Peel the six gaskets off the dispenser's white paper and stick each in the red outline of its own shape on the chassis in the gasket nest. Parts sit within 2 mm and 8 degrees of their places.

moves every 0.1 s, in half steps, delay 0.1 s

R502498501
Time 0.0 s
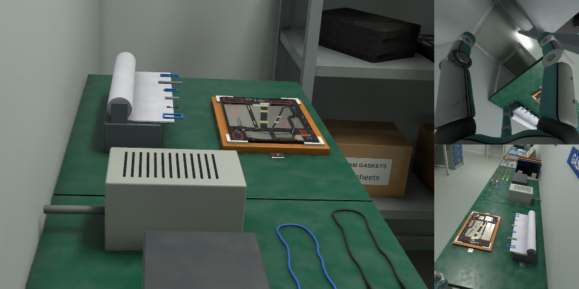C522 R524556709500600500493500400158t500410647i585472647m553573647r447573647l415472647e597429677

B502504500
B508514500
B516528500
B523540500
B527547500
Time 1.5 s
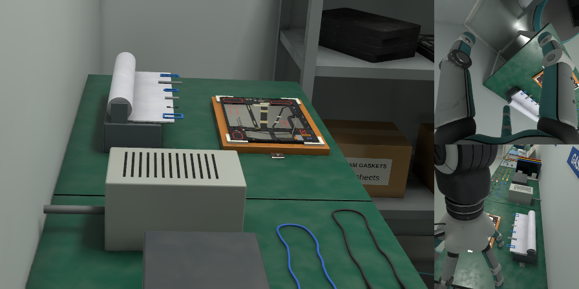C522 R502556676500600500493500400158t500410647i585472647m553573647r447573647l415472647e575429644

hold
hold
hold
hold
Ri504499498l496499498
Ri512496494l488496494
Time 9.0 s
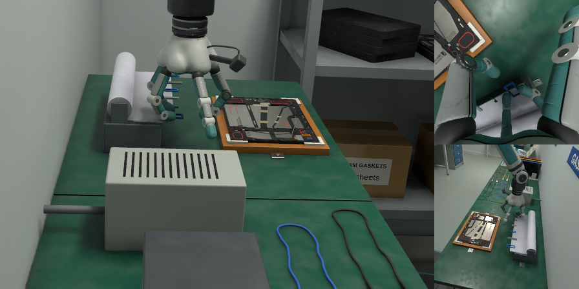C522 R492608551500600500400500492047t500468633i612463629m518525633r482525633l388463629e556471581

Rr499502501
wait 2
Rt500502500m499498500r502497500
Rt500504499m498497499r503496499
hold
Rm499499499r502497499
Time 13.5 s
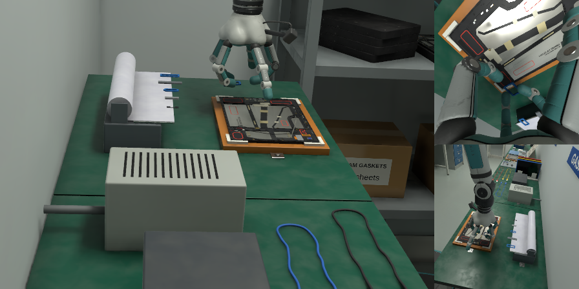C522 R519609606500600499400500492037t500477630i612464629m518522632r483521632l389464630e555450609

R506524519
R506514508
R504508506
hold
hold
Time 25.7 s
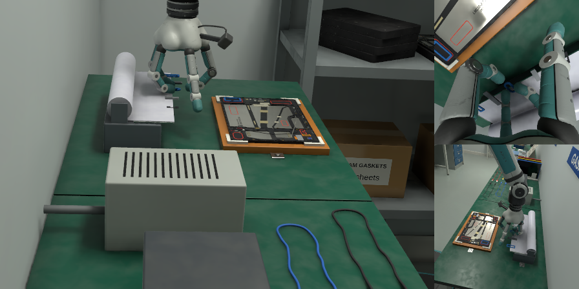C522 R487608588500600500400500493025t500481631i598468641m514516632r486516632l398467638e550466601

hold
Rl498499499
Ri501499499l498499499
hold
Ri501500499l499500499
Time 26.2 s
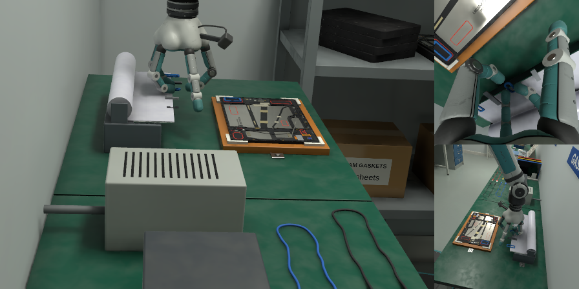C522 R487608588500600500400500493025t500481631i600467640m514516632r486516632l399467639e550466601

hold
hold
R502490501i506498494l494498495
R506484502i507498494
R522480497499508502500i508497493
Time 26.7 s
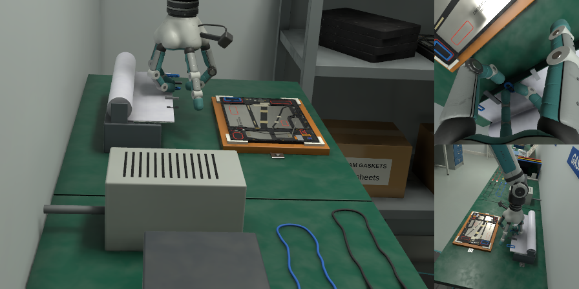C522 R487607588500600500400500493025t500481631i602467637m514516632r486516632l401468640e550465601

R546482490500522500500i508497493l493498495
R566484474500544500500
R579490459500566500500l494498495
R572496448498578499500
R558500441498584499500
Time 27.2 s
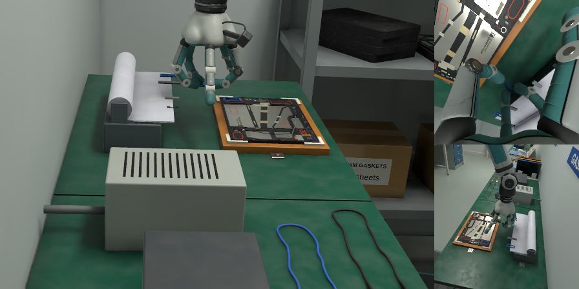C522 R502604581500600500405500531025t500481631i611464630m514516632r486516632l395466636e555456597

R548502438500588500500
R547504436500588500500
R549504436498588499500
R549504436498590499500
R542510444500580500500
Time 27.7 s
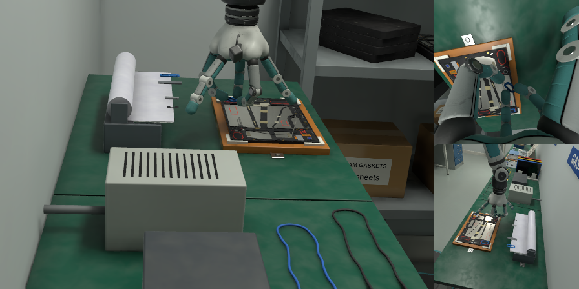C522 R515605564500600500457500590025t500481631i611464629m514516632r486516632l397466637e560453586

R534520456500562500500
R522526474498538499500
R512524489498518499500
R504516499
R501510503
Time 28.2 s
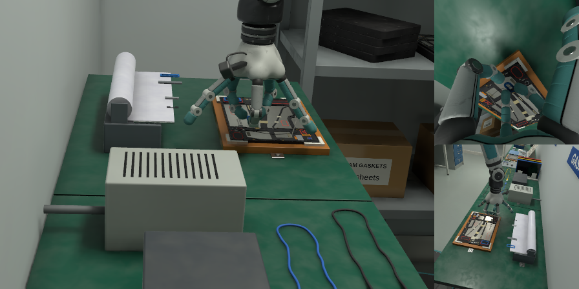C522 R521611555500600500497500600025t500481631i611464629m514516632r486516632l397466637e562457578

R501506503
hold
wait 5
Rl494498495
hold
Rl494498495
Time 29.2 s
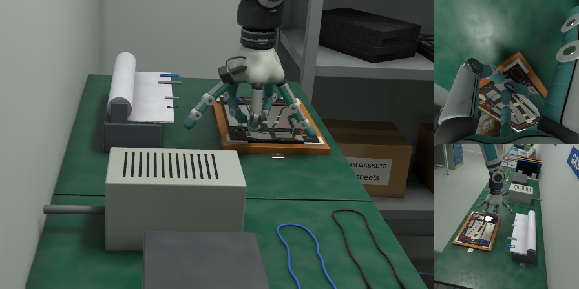C522 R521612555500600500496500600025t500481631i611464629m514516632r486516632l396466637e561458578

Rl494498495
Rl494498494
Rl494498494
Rl495498495
hold
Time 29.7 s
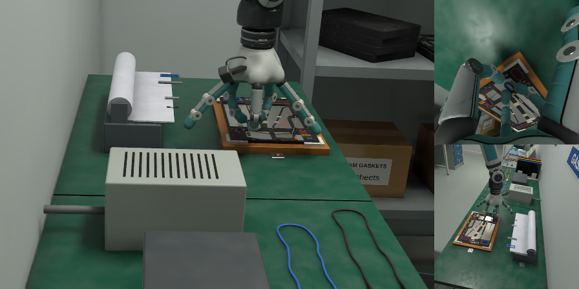C522 R521612555500600500496500600025t500481631i611464629m514516632r486516632l388464630e561458578

hold
R494504500
R485510499
R479516499
R479518499
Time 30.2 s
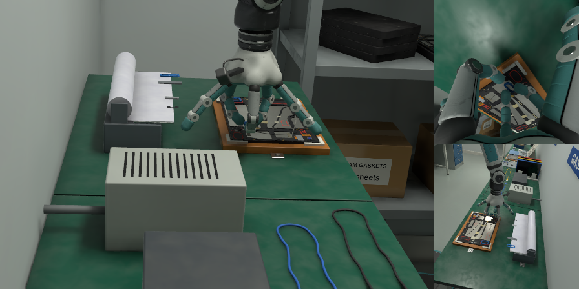C522 R519613555500600500496500600025t500481631i611464629m514516632r486516632l385462626e561460578

R485516499
R496512501
R500508500
R502506501
hold
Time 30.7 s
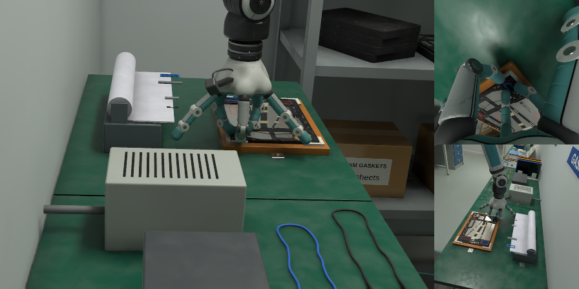C522 R516618554500600500497500600025t500481631i611464629m514516632r486516632l385462627e559465578

hold
hold
R501494503
R501490503
R501490503
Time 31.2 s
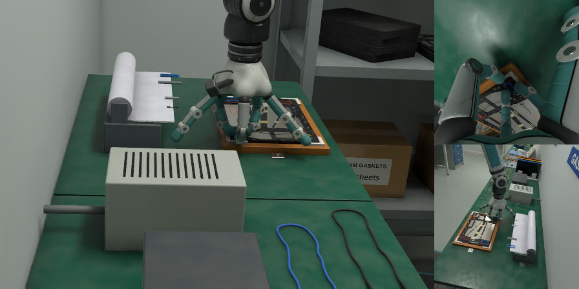C522 R516618554500600500496500600025t500481631i611464629m514516631r486516631l385462627e559465578

R502492501
R502494501
hold
hold
R502498501500504500500
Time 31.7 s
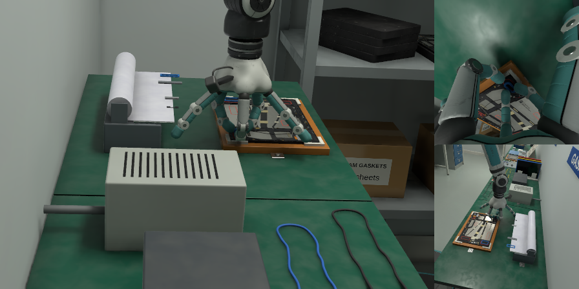C522 R516617554500600500496500600025t500481631i611464629m514516631r486516631l385462627e559464578

R500500500500506500500
R500504500500506500500
R502506501499504502500
R502504501
R501502503
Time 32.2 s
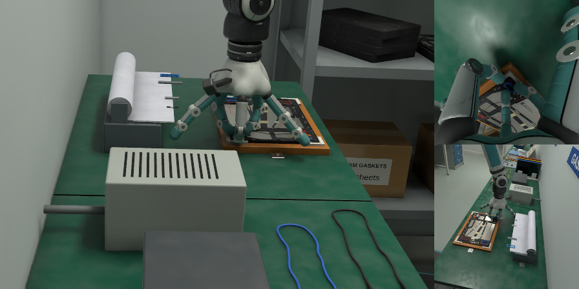C522 R516618554500600500501500600025t500481631i611464629m514516631r486516631l385462627e559465578

R501500503
hold
R502498501
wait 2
R501494503
R501490503
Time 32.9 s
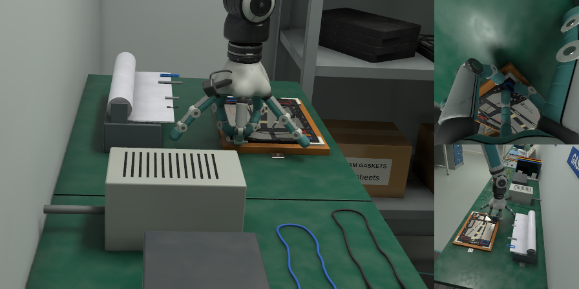C522 R516618554500600500501500600025t500481631i611464629m514516631r486516631l385462627e559466578

R502490501
R504492501
R504494501
R501496503
hold
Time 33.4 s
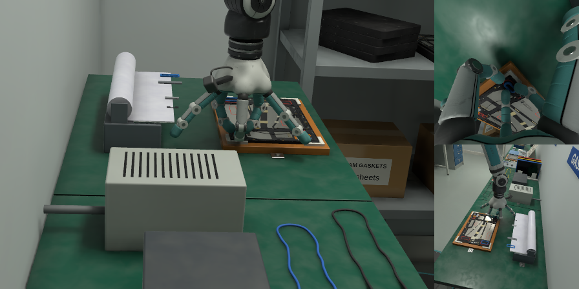C522 R516617554500600500501500600025t500481631i611464629m514516631r486516631l385462627e559464578

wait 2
R503500503500496500500
R505504504500494500500
R505506504500494500500
R504506501
R502502501500500500500
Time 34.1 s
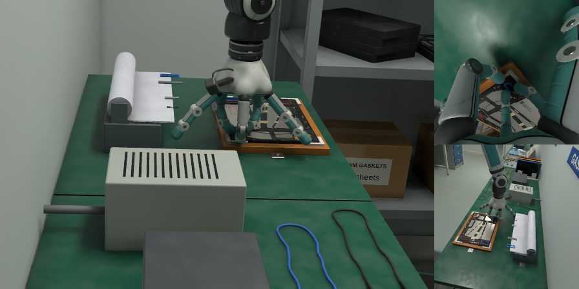C522 R516618555500600500497500600025t500481631i611464629m514516631r486516631l385462627e559465578

hold
hold
hold
R501498503
hold
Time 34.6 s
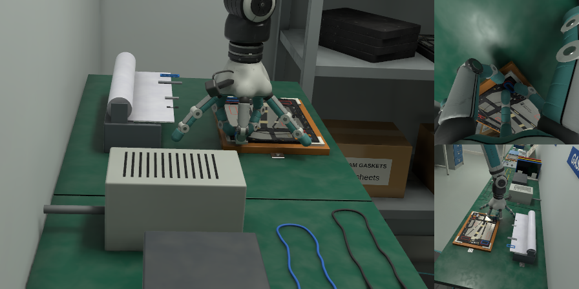C522 R516618555500600500497500600025t500481631i611464629m514516631r486516631l385462627e559466578

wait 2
Rm499500500r501500500l499500499
Rm499500500r501500500l500500499
Rt500499500m500501500r500501500l500500501
Rm501501500r499501500
Rt500498500
Rt500498500m501502500r499502500
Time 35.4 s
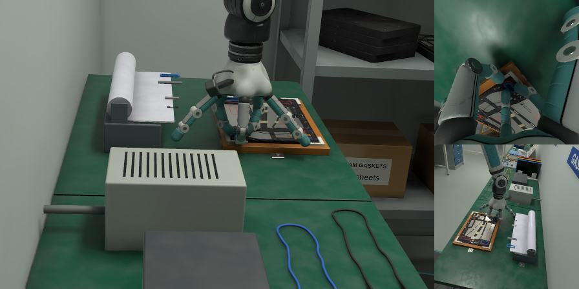C522 R516618555500600500497500600027t500480631i611464629m514517631r486516631l386463628e559466578

Rt500496500m502503500r498503500
Rt500497500
Rl499500500
hold
hold
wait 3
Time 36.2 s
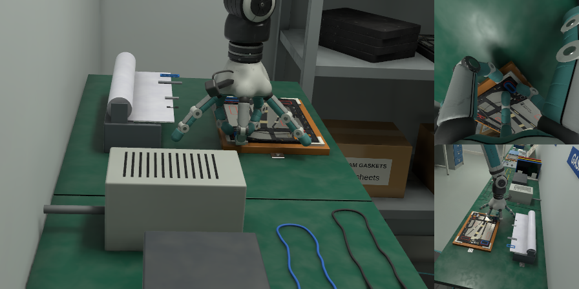C522 R516618555500600500497500600034t500476631i611464629m516520631r484519631l385463626e559466578

R502494501
R502486501
R510476501t500499501m500501501l501500501
R526468505t500498501i501500500r500501501l502500502
R529456514500488500500t500498501m499501501r500502501l502501502
R513436530500466500500t500498501m499501501
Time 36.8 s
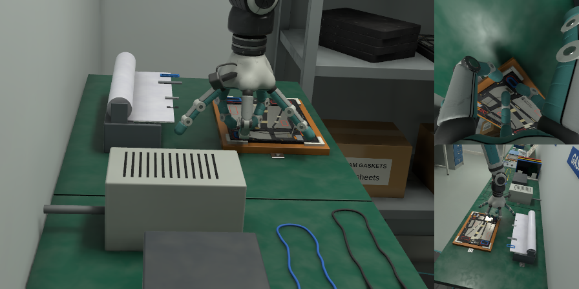C522 R518614555500600500497500600035t500475631i612463629m516520632r484519632l385463627e560461578

R490436556500444500500
R471460585500430500500
R462486606501424498500
R460494611501422498500
R460494611500420500500
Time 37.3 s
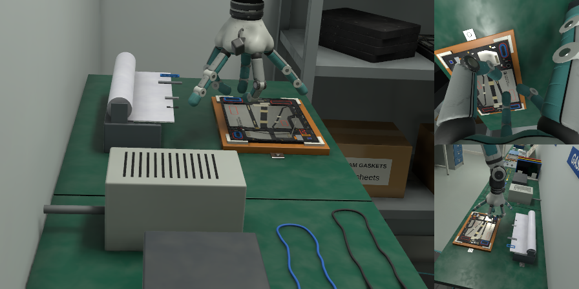C522 R515603572500600500448500586037t500474632i613463629m515521633r484521632l387464629e560450590

R461494609501420503500
R461494609502420501500
R456496605502422501500
R442496598500428500500
R436500578500440500500
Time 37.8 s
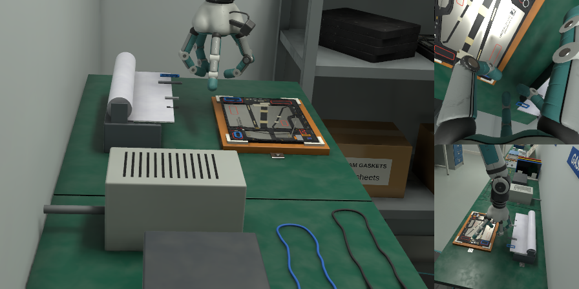C522 R503602601500600500404500529037t500474632i613464629m515521633r484521632l387464629e555451608

R435502550502458501500
R446502528502476501500
R463500515501488503500
R480498508499494502500
R490498505500496500500
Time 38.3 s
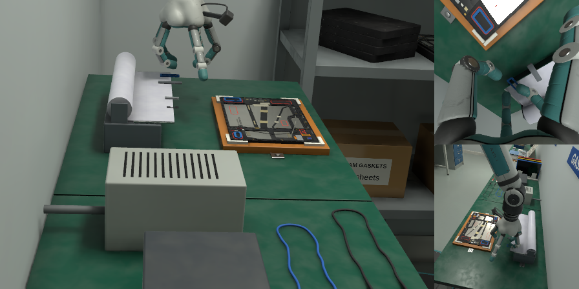C522 R488603613500600500400500495037t500474632i613464629m515521633r484521632l387464629e551459616

R494498504
hold
hold
hold
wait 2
R503508497
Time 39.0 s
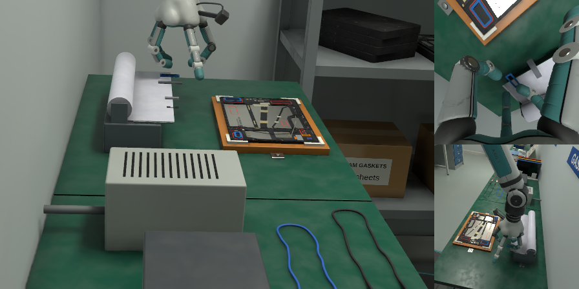C522 R486603614500600500400500493037t500474632i613464629m515521633r484521632l387464629e550461616

R502518494499498502500
R502522494
R501518498
R502512501500500500500
R501506503
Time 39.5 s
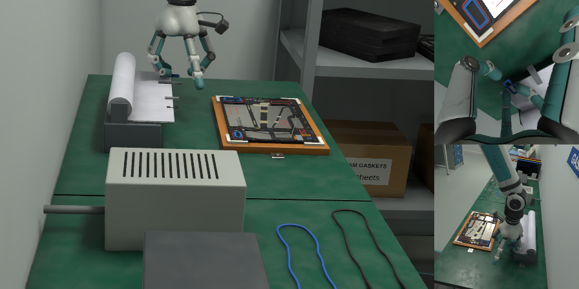C522 R486607613500600500400500492037t500474632i613464629m515521633r484521632l387464629e549464615

hold
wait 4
Rt500504500m498497500r502498500
Rt500505500m497496500r503497500
Rt500505500m497496500r503497500
Rt500499500m499500500r501500500
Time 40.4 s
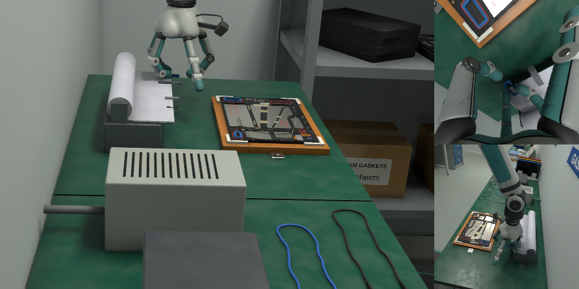C522 R486608613500600500400500492032t500476632i613464629m514519633r485520632l387464629e549465615

Rt500500499i498501502m498499498r501499499l503501502
Rt500501498i494502505m498498497r502499498l506502505
Rt500503498m497497497r502498498l506502505
Ri494502505m497497498l506501505
R502498501i494502505l506502505
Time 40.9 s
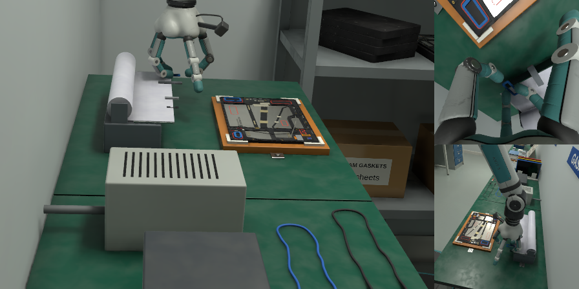C522 R486608613500600500400500492029t500479631i608465633m514517632r485519632l391465632e549465615

Ri494502505l506502505
Ri494502504m498500500r503498499l506502504
Ri494502504m498500500l506502504
Ri495501503l507502504
Rt500501500i495502503l506502504
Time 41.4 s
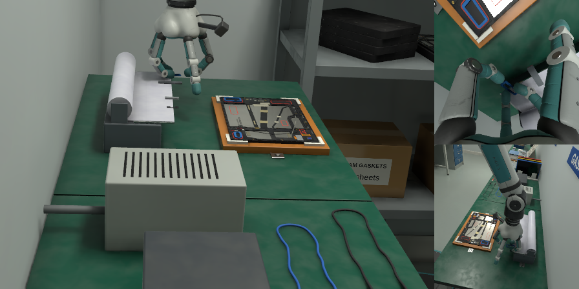C522 R486608613500600500400500492027t500480630i600468639m513515631r485518632l400468639e549465615

Ri496501502l505502503
Ri496501502l503501502
Rm497499499
hold
hold
Rr503498499
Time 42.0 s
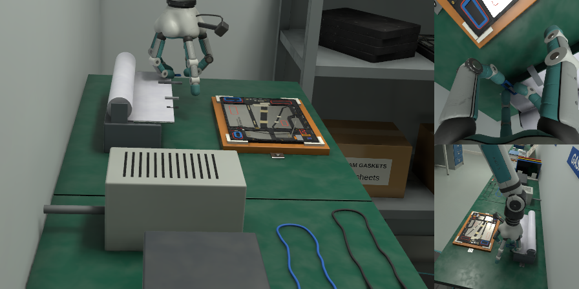C522 R486608613500600500400500492026t500481630i594469643m514515632r485517632l406470643e549465615

hold
hold
Rt500501500
hold
Ri502499498l498499499
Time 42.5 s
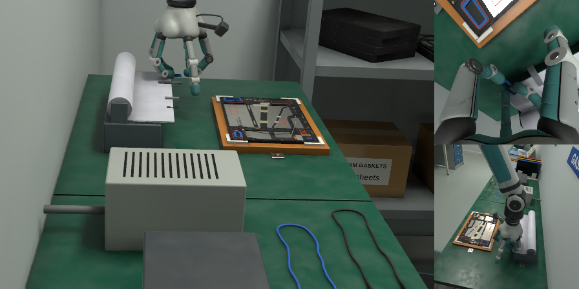C522 R486608613500600500400500492025t500481630i594469643m514515632r485517632l406470643e549465615

Ri504499498l497499498
hold
Ri504499498l498499498
Ri503499498l497499498
Rm498500499r502500499l496499498
Rl496499498
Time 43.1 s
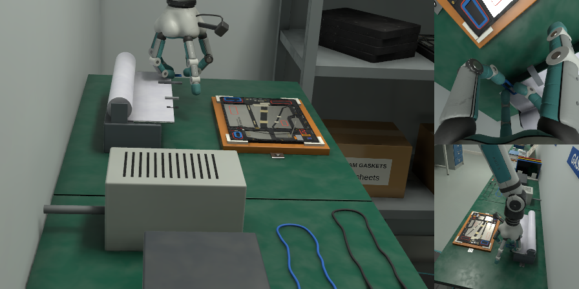C522 R486608613500600500400500492024t500482630i599468640m514515632r485516632l403469641e549465615

Ri502499499l497499498
hold
hold
R503490503i508498493l490497491
R508482503
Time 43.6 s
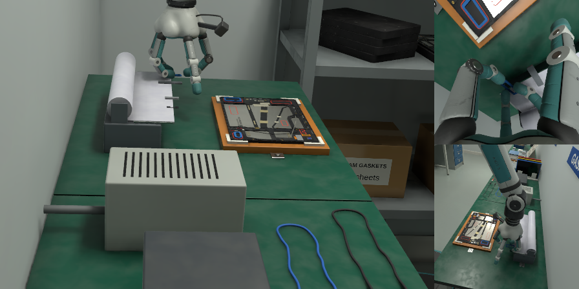C522 R486608613500600500400500492025t500482630i602467638m514515631r485517632l399467638e549465615

R527480503i508498493l491497492
R554482501500502500500i506498495
R586486502500504500500
R610490499500504500500
R628498497500506500500
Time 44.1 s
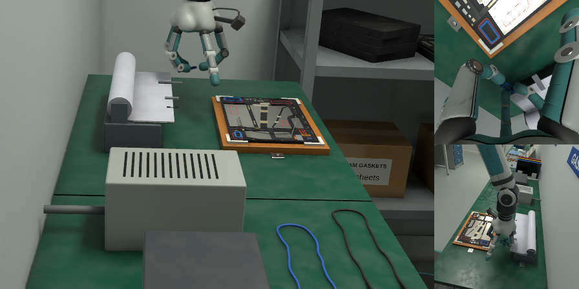C522 R496604613500600500400500493025t500482630i611464630m514515631r485517632l390464630e552455615

R637504493500508500500
R640508492499508497500
R633512492499508497500
R608526494500506500500
R577538496
